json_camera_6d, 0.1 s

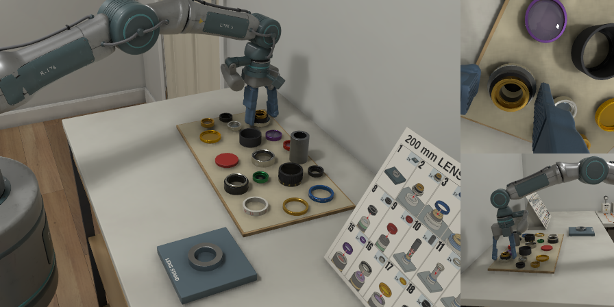R 58 -94 1513, -9 88 47, -81 21 -55, 66. Base. Camera 757, 0 -85 -53
{"arm": {"position": [0.058, -0.094, 1.513], "rotation": [0.580, 0.432, -0.690, -0.810, 0.214, -0.546], "gripper": 0.066}, "base": [0.000, 0.000, 0.000]}

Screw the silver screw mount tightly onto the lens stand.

{"arm": {"position": [0.058, -0.090, 1.516], "rotation": [0.580, 0.432, -0.691, -0.810, 0.214, -0.546], "gripper": 0.066}, "base": [0.000, 0.000, 0.000]}
